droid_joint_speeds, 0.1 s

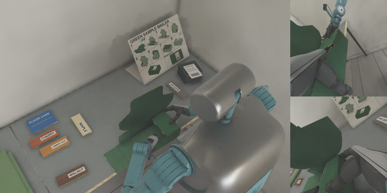R joints 26 50 -67 96 40 6 102, 424 -107 891, 6 98 -19, 94 -13 -33, 96, tips 15 -6 123, 21 103 125, 4 107 125. L joints 13 31 -48 111 34 -48 -11, 342 49 828, 7 -11 -99, -50 86 -13, 96, tips 15 6 123, 21 -106 124, 4 -106 125. Torso joints 388. Base. Camera -261 593 2181, 51 -41 -75, -62 -79 1

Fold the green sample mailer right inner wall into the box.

[-1.06, -0.45, 1.38, 0.30, -0.22, -0.68, -0.40, 0.04, 0.000, 0.000, 0.000, 0.000, -0.025, 0.001, 0.008, -0.024, -0.006, 0.01, 0.00, 0.00, -0.01, 0.01, 0.00, 0.00, 0.00, 0.000, 0.000, 0.000, 0.000, 0.000, 0.000, 0.000, 0.000, 0.000, 0.000, 0.000, 0.000, 0.00]
